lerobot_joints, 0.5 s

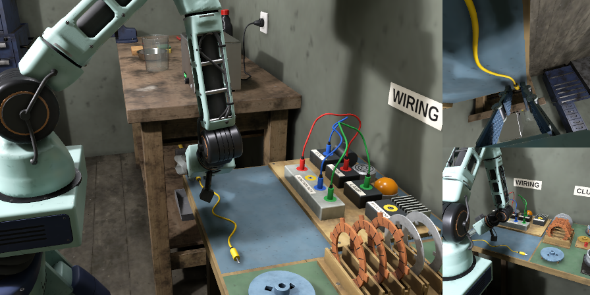R joints -12 44 -15 132 87 63 6, 361 211 22, -2 79 -61, -100 -2 0, 24. Torso joints 341. Base. Camera 190 -764 516, 21 90 -39, 97 -23 -1
{"j1.pos": -12.1, "j2.pos": 43.6, "j3.pos": -14.7, "j4.pos": 132.1, "j5.pos": 87.4, "j6.pos": 62.5, "j7.pos": 6.2, "grip.pos": 17, "t1.pos": 340.7, "forward.pos": 0.0, "left.pos": 0.0, "turn_left.pos": 0.0}

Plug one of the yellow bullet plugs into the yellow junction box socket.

{"j1.pos": -11.9, "j2.pos": 43.9, "j3.pos": -14.6, "j4.pos": 132.0, "j5.pos": 87.5, "j6.pos": 62.5, "j7.pos": 5.8, "grip.pos": 10, "t1.pos": 340.5, "forward.pos": 0.0, "left.pos": 0.0, "turn_left.pos": 0.0}
